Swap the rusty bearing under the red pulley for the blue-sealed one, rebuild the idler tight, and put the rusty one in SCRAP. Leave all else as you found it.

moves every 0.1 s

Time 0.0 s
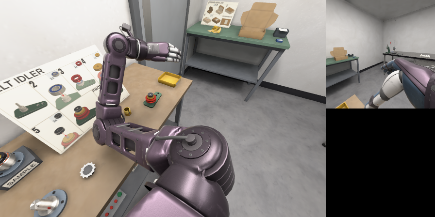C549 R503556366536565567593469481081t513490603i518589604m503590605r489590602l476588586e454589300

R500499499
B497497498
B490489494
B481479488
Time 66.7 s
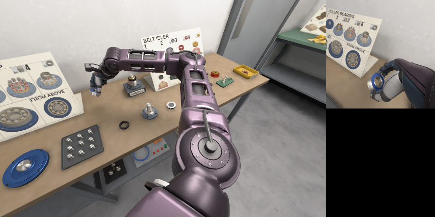C549 R424588349460585466438502578040t513512604i521565605m505564605r492535547l482535543e522556341

R505484456487494516500
R505485458488494516500
R505486461489495515500
R504490469491496511500
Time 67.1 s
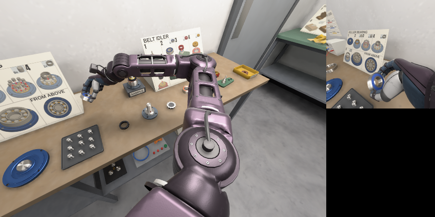C549 R425582333447569451432500574040t513512604i521565605m505564605r491535547l482535543e531557340

R502493478493497508500
R501496488496498504500
hold
hold
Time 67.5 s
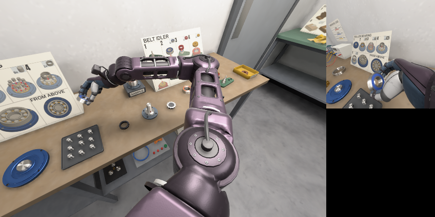C549 R426580329445564447431500572040t513512604i521565605m505564605r491535547l482535543e534558339

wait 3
R499500499
R499501499
hold
hold
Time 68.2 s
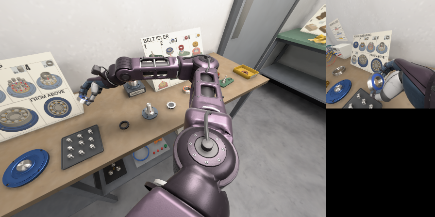C549 R426581329445564447431500572040t513512604i521565605m505564605r491535547l482535543e533558339

hold
hold
B499496496
B496489489
R501499500 B493481480
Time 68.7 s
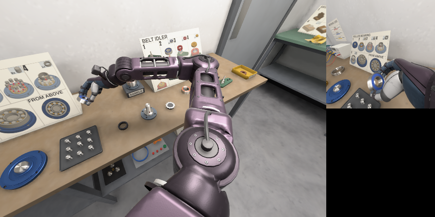C549 R426581329445565447431500572040t513512604i521565605m505564605r491535547l482535543e534558340

B490473472
B487466465
B485460459
B483454454
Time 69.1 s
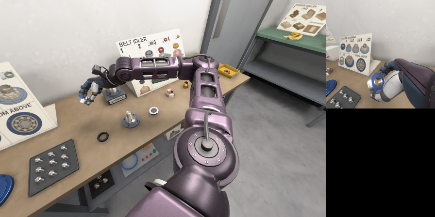C549 R426581330445564447431500572040t513512604i521565605m505564605r491535547l482535543e534558339

B480449448
B478446444
B477443440
Rt503524495i498488498r500501500 B476441438
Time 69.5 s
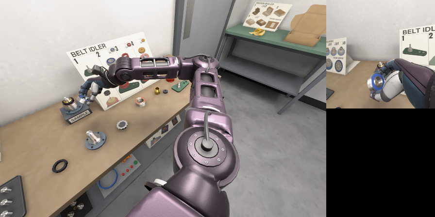C549 R426581329445564447431500572040t513512604i521565605m505564605r491535547l482535543e539558341

B476440438
B476441439
B477442440
B478445442
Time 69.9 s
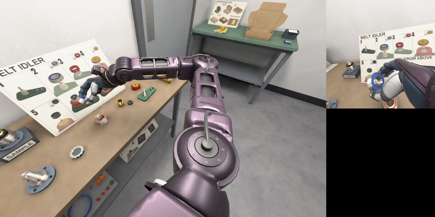C549 R425581329445564447431500572040t514512605i520565605m505564605r491536547l482535543e533558339

B480449447
B481453452
B484458457
B486465463
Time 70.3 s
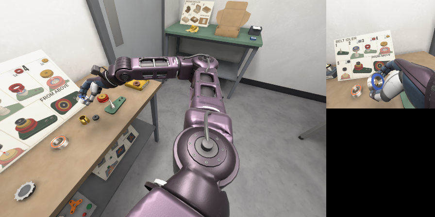C549 R425581329445564447430500572040t514512605i520565605m505564605r491536547l482535543e533558339

B489472471
B492479479
B496486486
hold
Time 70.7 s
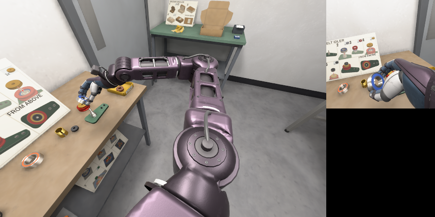C549 R425580329445564447430500572040t514512605i520565605m505564605r491536547l482535543e532558339

hold
hold
hold
Rt501524494m500488496
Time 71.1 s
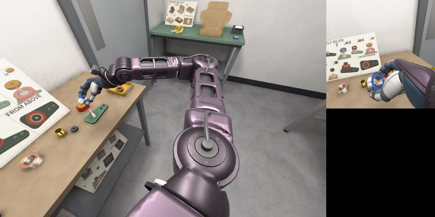C549 R425581329445564447430500572040t514512605i520565605m505564605r491536547l482535543e533558339

hold
hold
hold
R497501500504498498500
